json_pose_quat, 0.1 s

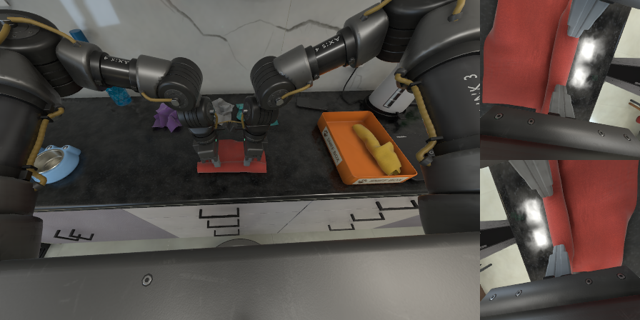R 428 -45 48, -11 14 -99, 99 1 -11, 0. L 429 60 48, -10 -14 -99, -99 1 10, 0. Base. Head -3 56. Camera 121 -4 521, 56 -3 -83, -5 -100 0
{"right": {"position": [0.428, -0.045, 0.048], "rotation": [0.085, -0.705, -0.704, -0.011], "gripper": 0.000}, "left": {"position": [0.429, 0.060, 0.048], "rotation": [0.085, 0.702, -0.707, 0.012], "gripper": 0.000}, "base": [0.000, 0.000, 0.000], "head": [-0.054, 0.979]}

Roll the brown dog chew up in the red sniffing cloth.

{"right": {"position": [0.429, -0.045, 0.043], "rotation": [0.086, -0.706, -0.703, -0.011]}, "left": {"position": [0.428, 0.060, 0.042]}}
